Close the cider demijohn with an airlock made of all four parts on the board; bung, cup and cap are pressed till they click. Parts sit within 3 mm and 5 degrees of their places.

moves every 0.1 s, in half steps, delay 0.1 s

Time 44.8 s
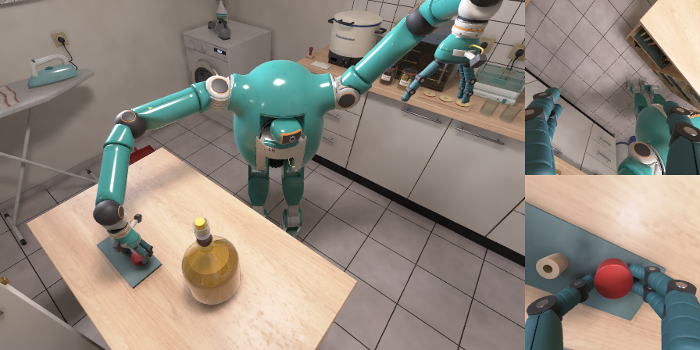C544 R389705367502600499598498479040t500472645i512528646m488528647e388625438 L605584412500600500400500499126t500575645i512426647m488426647e615558479

R513446496
R525430493
R540414489
R548404486
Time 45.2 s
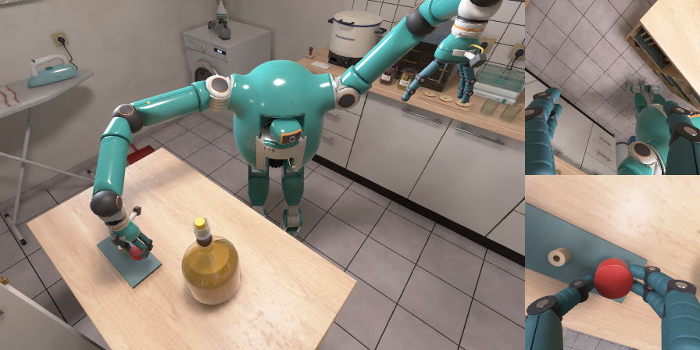C544 R395691366502600499598497479039t500472645i512528646m488528647e387619439 L605584412500600500400500499126t500575645i512426647m488426647e615558479

R552400487500502500500
R556402485e513462490
R558406486e520460483
R560406486
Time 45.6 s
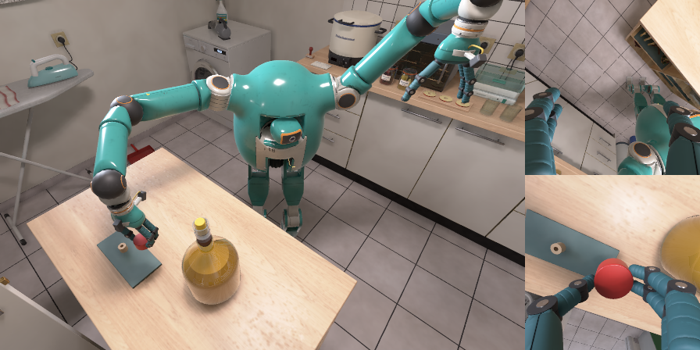C544 R406670363502600499598498478039t500472645i512528646m488528647e390610436 L605584412500600500400500499126t500575645i512426647m488426647e615559479

R563406484
R565410484
R567410483
R569412483
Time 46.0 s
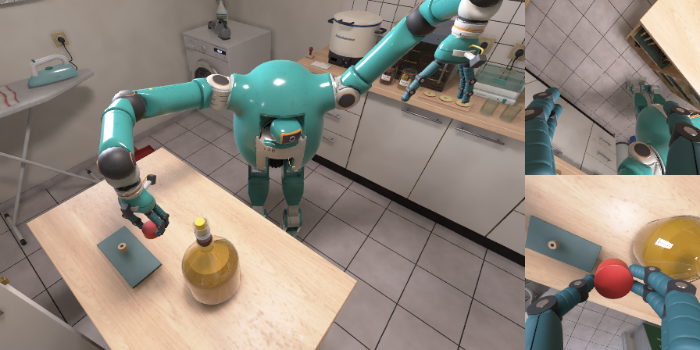C544 R420650360503600499598497478039t500472645i512528646m488528647e397604430 L605584412500600500400500499126t500575645i512426647m488426647e615558479

R571414483
R575418482e557460465
R579424480
R583428481
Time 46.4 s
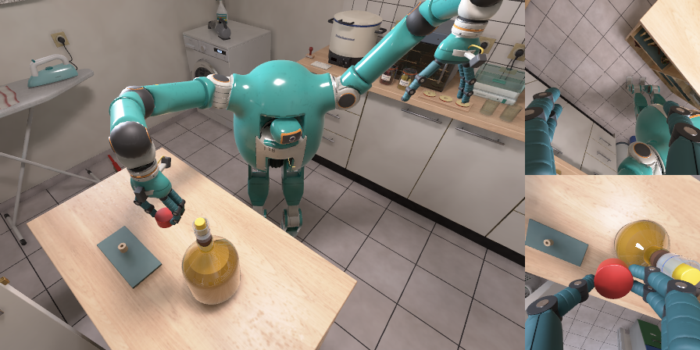C544 R436632356503600499598497478039t500472645i512528646m488528647e409596422 L605584412500600500400500499126t500575645i512426647m488426647e615558479

R581442481
R575458482
R560476486
R544490490
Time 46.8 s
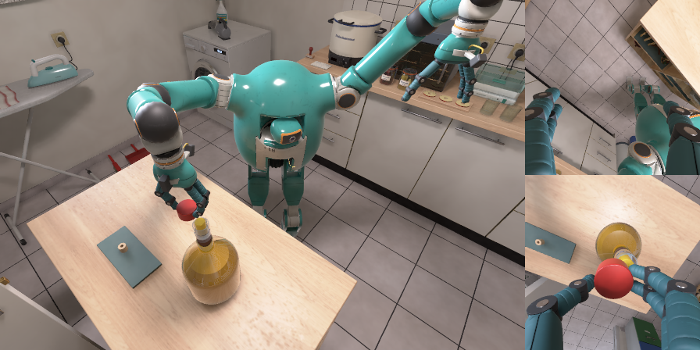C544 R453622352503600499598497478039t500472645i512528646m488528647e423592416 L605584412500600500400500499126t500575645i512426647m488426647e615558479

R523498495
hold
R500500500
hold
R500502500
R500514500500500498500
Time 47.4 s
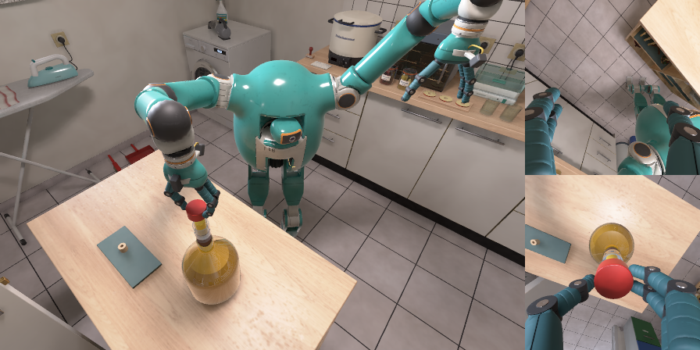C544 R455622352503600499598497478039t500472645i512528646m488528647e426592415 L605584412500600499400500499126t500575645i512426647m488426647e615558479

R500526498
R498534498
R498534500502500498500
R500532500e490510501
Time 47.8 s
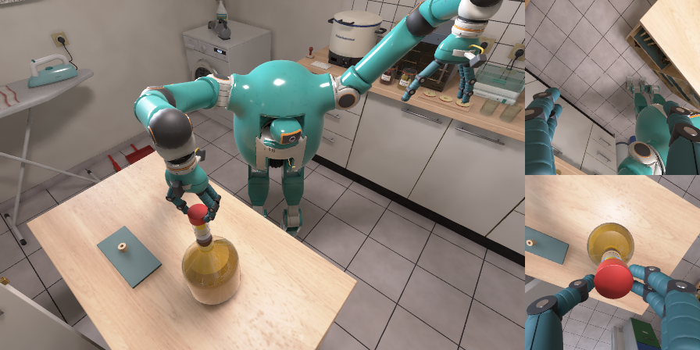C544 R455628352504600500598496478039t500472645i512528646m488528647e423595415 L605584412500600500400500499126t500575645i512426647m488426647e615558479

R500528500
R500522500
R500520500
R500520500
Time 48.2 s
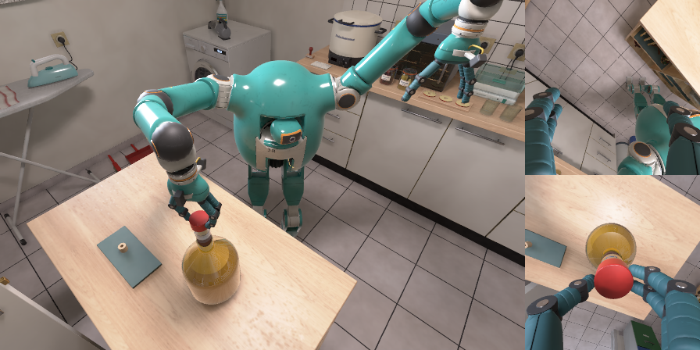C544 R455633351504600500597496478039t500472645i512528646m488528647e421597415 L605584412500600499400500499126t500575645i512426647m488426647e615559479

R500520500
R500524500
R500528500
R500528498
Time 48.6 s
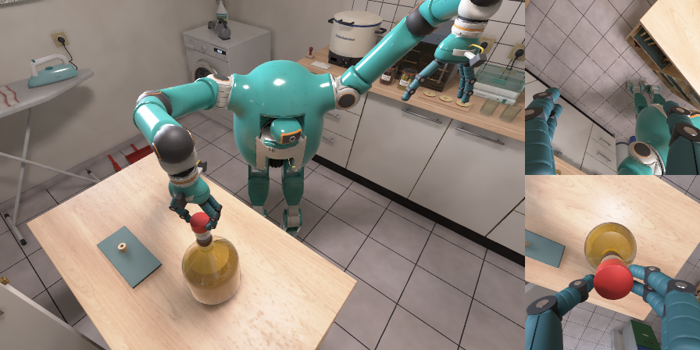C544 R455635352505600499597495478039t500471645i512527646m488528646e420597415 L605584412500600500400500499126t500575645i512426647m488426647e615559479

hold
hold
R498512500
R498504500
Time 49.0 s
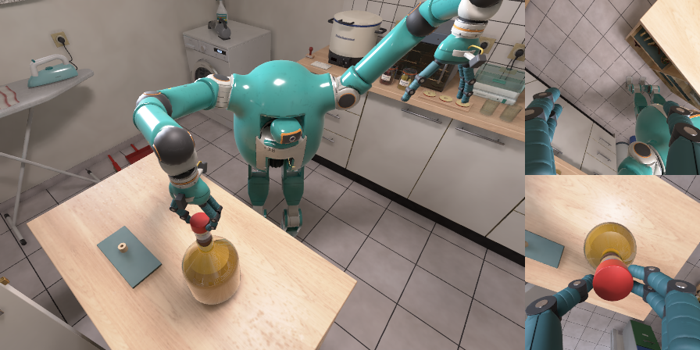C544 R455635352505600500598495478039t500471645i512527646m488527646e420598415 L605585412500600500400500499126t500575645i512426647m488426647e615559479

R500498498
R500496500
R500496500
hold
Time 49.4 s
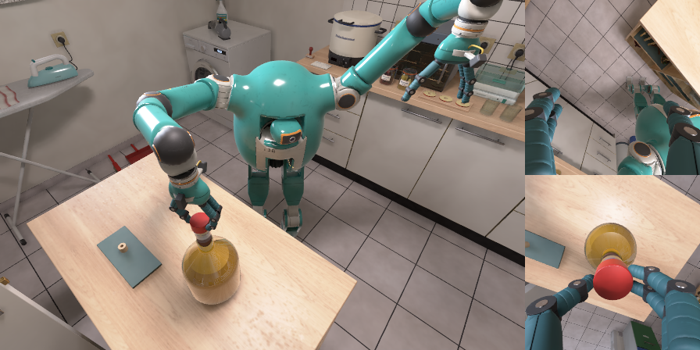C544 R455635352504600500598496478039t500471645i512527646m488527646e421598415 L605584412500600499400500499126t500575645i512426647m488426647e615559479

hold
R500496500t500518495i500487497m500486497
R500492500t500506499i500495499m500495499
R500480500t500499500i500501500m500501500
R500464502t500498500i500502500m500502500
R504444513t500497500i500503500m500503500
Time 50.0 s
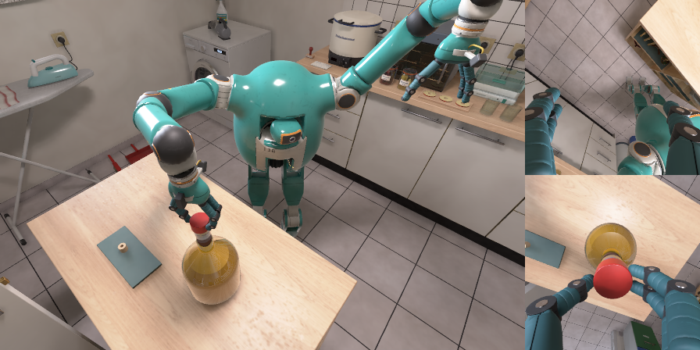C544 R455633352504600500597496478043t500469646i512529647m488529646e422596415 L605584412500600499400500499126t500575645i512426647m488426647e615559479

R510438528t500494500i500507500m500507500e504464513
R521440551t500486500i500515500m500515500e486452528
R530450577t500482500i500519500m500519500e469456536
R533468585
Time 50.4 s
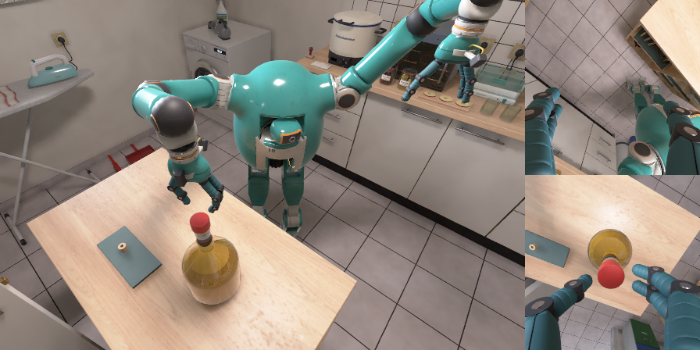C544 R458619360504600500598496478062t500460646i512538647m488539647e419587420 L605584412500600500400500499126t500575645i512426647m488426647e615558479

R530482581
R524494562
R518498543
R509500521t500499500i500501500
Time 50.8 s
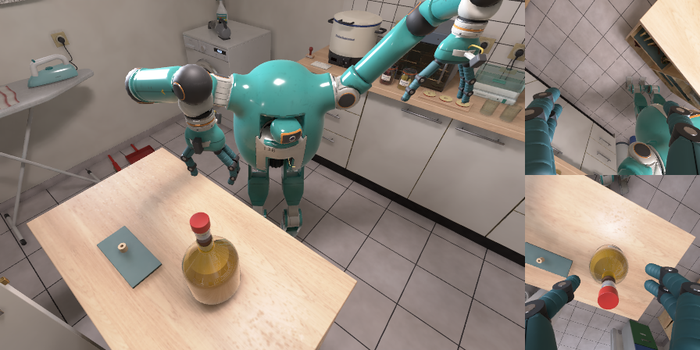C544 R464616375504600500598496478084t500449645i512550647m488550646e414585425 L605584412500600500400500499126t500575645i512426647m488426647e615558479

R503500506500500500500
hold
hold
hold
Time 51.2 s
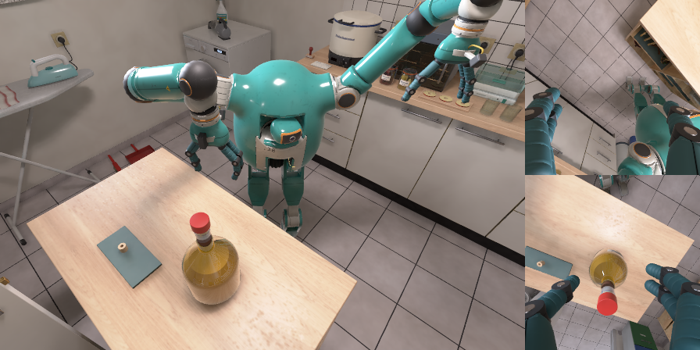C544 R465616377504600500597496478084t500449646i512550647m488550646e413585425 L605584412500600500400500499126t500575645i512426647m488426647e615558479

hold
hold
hold
hold
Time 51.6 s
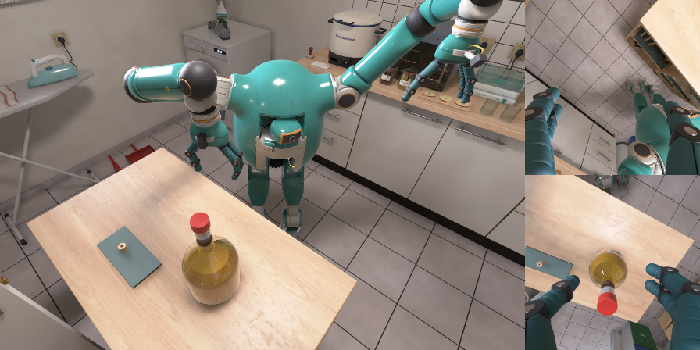C544 R465616377504600500597496478085t500449646i512550647m488550646e413585425 L605584412500600499400500499126t500575645i512426647m488426647e615558479

hold
hold
hold
hold
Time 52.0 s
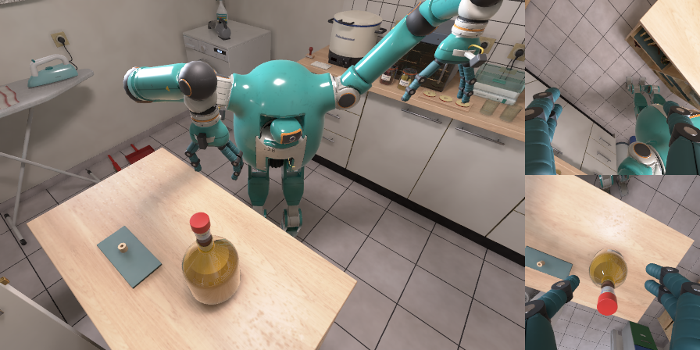C544 R465616377504600500597496478085t500449646i512550647m488550646e413585425 L605584412500600499400500499126t500575645i512426647m488426647e615558479

done
